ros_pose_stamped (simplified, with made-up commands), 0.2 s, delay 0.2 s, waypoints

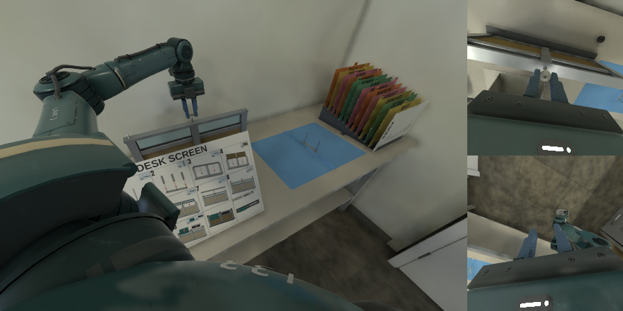R 276 -371 290, 0 0 -100, -96 -28 0, 34. L 428 559 259, 1 1 -100, 93 -37 0, 21. Base. Head 41 42. Camera 92 55 570, 56 49 -67, 66 -76 0
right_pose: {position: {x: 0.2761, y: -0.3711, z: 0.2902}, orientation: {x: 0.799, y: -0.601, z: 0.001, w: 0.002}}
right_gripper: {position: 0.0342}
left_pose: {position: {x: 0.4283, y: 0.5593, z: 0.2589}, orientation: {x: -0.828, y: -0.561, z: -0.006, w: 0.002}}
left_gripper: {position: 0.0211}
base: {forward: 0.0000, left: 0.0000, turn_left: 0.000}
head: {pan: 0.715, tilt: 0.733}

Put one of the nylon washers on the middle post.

right_pose: {position: {x: 0.2759, y: -0.3718, z: 0.2901}, orientation: {x: 0.801, y: -0.599, z: -0.001, w: 0.003}}
left_pose: {position: {x: 0.4285, y: 0.5621, z: 0.2509}, orientation: {x: -0.829, y: -0.559, z: -0.004, w: 0.000}}
left_gripper: {position: 0.0132}
base: {forward: -0.0002, left: 0.0002, turn_left: -0.001}
